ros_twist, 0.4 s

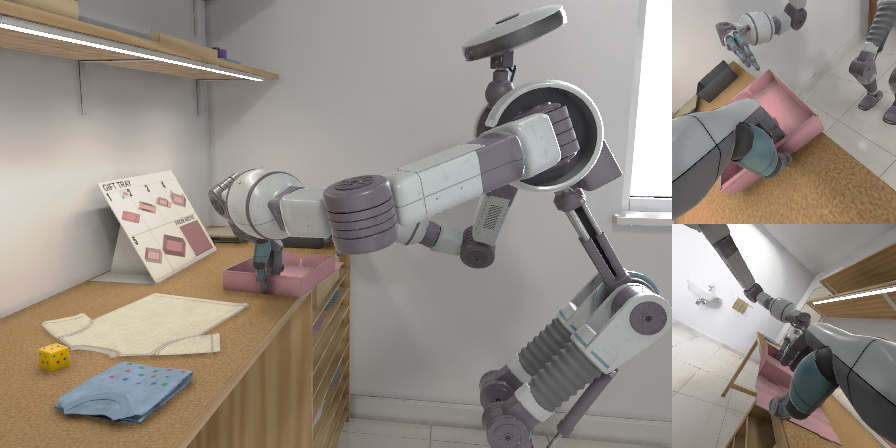R 585 -208 62, 12 63 -77, 16 75 64, 61, tips 22 17 153, 30 98 155, 6 99 155. L 706 142 27, 2 8 -100, 29 95 8, 5, tips 23 -54 151, 29 -81 155, 6 -79 153. Base. Camera 310 1510 428, 16 -97 -17, -99 -16 0

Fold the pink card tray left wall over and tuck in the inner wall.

right_twist: {linear: {x: 0.000, y: 0.000, z: 0.000}, angular: {x: 0.00, y: 0.00, z: 0.00}}
right_gripper: {position: 0.061}
right_thumb: {thumb_x: 0.000, thumb_y: 0.000, thumb_z: 0.000}
right_index: {index_x: 0.000, index_y: 0.000, index_z: 0.000}
right_middle: {middle_x: 0.000, middle_y: 0.000, middle_z: 0.000}
left_twist: {linear: {x: 0.000, y: 0.000, z: 0.000}, angular: {x: 0.00, y: 0.00, z: 0.00}}
left_gripper: {position: 0.009}
left_thumb: {thumb_x: 0.000, thumb_y: 0.013, thumb_z: 0.001}
left_index: {index_x: 0.000, index_y: -0.013, index_z: 0.002}
left_middle: {middle_x: 0.000, middle_y: -0.009, middle_z: 0.001}
cmd_vel: {linear: {x: 0.000, y: 0.000}, angular: {z: 0.000}}
